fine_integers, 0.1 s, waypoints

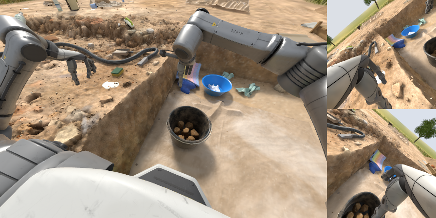R 622 108 605, 0 0 -100, 100 0 0, 104, tips 9 -10 133, 25 112 135, 7 113 135, -11 113 131. L 432 546 635, 0 0 -100, -100 0 0, 67, tips 9 5 134, 23 -50 130, 6 -108 135, -11 -108 131. Camera 125 29 950, 59 22 -77, 35 -94 0
62168,10751,60521,-22218,-22210,43,10370,877,-993,13308,2491,11222,13493,655,11266,13535,-1140,11305,13136,43243,54551,63473,22194,-22196,0,6745,949,494,13405,2298,-4968,13012,640,-10774,13531,-1134,-10828,13131

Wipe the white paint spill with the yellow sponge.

62195,10708,60523,-22220,-22208,21,10370,877,-993,13308,2491,11221,13493,655,11266,13535,-1140,11305,13136,43178,54448,63641,22201,-22209,-1,6574,977,487,13410,2198,-4568,12612,646,-10752,13532,-1139,-10806,13135
